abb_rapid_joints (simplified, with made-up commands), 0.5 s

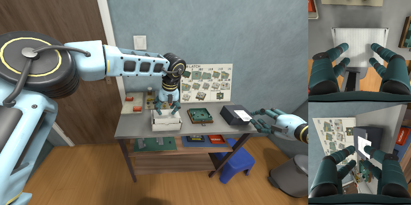R joints 53 111 -59 127 -110 18 30, 508 -399 105, 88 15 -45, -44 -8 -89, 17, tips 19 -16 131, 19 16 131, -19 16 131, -19 -16 132. L joints 129 3 -122 74 -52 75 -24, 517 -1 101, 14 3 -99, 17 -98 -1, 45, tips 19 31 131, 19 -31 131, -19 -30 131, -19 30 131. Torso joints 451. Base. Camera 139 9 429, 79 10 -61, 13 -99 0
T_ROB_R: MoveAbsJ [53.2,110.5,-59.3,126.8,-110.1,18.1,30.1], v10, fine, tool0;
T_ROB_R: g_MoveTo 16.6;
T_ROB_R: Set_thumb [18.6,-16.4,131.1];
T_ROB_R: Set_index [18.6,16.4,131.4];
T_ROB_R: Set_middle [-18.6,15.6,130.8];
T_ROB_R: Set_ring [-18.6,-15.8,131.5];
T_ROB_L: MoveAbsJ [128.6,3.4,-122.3,74.5,-51.7,74.9,-23.8], v10, fine, tool0;
T_ROB_L: g_MoveTo 44.9;
T_ROB_L: Set_thumb [18.6,30.6,131.2];
T_ROB_L: Set_index [18.6,-30.5,131.3];
T_ROB_L: Set_middle [-18.6,-30.3,131.1];
T_ROB_L: Set_ring [-18.6,30.3,131.2];
Set_torso [450.8];
Set_base [0.0,0.0,0.0];

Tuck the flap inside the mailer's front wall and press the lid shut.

T_ROB_R: MoveAbsJ [53.2,110.6,-59.3,126.8,-110.1,18.0,30.0], v10, fine, tool0;
T_ROB_R: g_MoveTo 16.8;
T_ROB_R: Set_thumb [18.7,-16.2,131.4];
T_ROB_R: Set_index [18.6,17.0,131.2];
T_ROB_R: Set_middle [-18.6,15.9,130.9];
T_ROB_R: Set_ring [-18.6,-15.7,131.5];
T_ROB_L: MoveAbsJ [128.2,3.7,-122.6,75.6,-52.0,73.5,-22.7], v10, fine, tool0;
T_ROB_L: Set_thumb [18.6,31.0,131.0];
T_ROB_L: Set_index [18.6,-30.8,131.2];
T_ROB_L: Set_middle [-18.6,-29.7,131.1];
T_ROB_L: Set_ring [-18.6,30.2,131.3];
